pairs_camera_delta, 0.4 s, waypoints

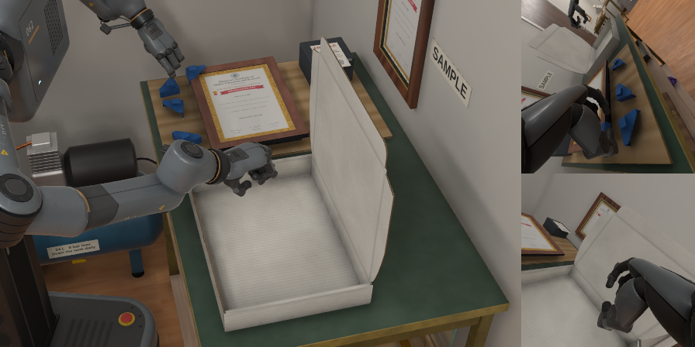R -6 13 1555, 32 54 78, 75 -65 15, 14, tips 18 25 107, 26 67 109, 6 44 74, -13 41 67. L -235 -268 2050, 32 62 72, -57 -48 67, 15, tips 17 -25 108, 26 -68 109, 6 -43 75, -13 -40 67. Camera 2077, 0 -75 -67

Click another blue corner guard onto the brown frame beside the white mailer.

R: position x=+0 y=+0 z=+0 grip=+1 thumb thumb_x=+0 thumb_y=+0 thumb_z=+0 index index_x=+0 index_y=-1 index_z=+0 middle middle_x=+0 middle_y=+0 middle_z=+1 ring ring_x=+0 ring_y=+0 ring_z=+0 | L: position x=+3 y=+28 z=+22 rotation rx=+0.0 ry=+0.1 rz=+0.0 grip=+1 thumb thumb_x=+0 thumb_y=+0 thumb_z=+0 index index_x=+0 index_y=+0 index_z=+0 middle middle_x=+0 middle_y=+0 middle_z=+0 ring ring_x=+0 ring_y=+0 ring_z=+0
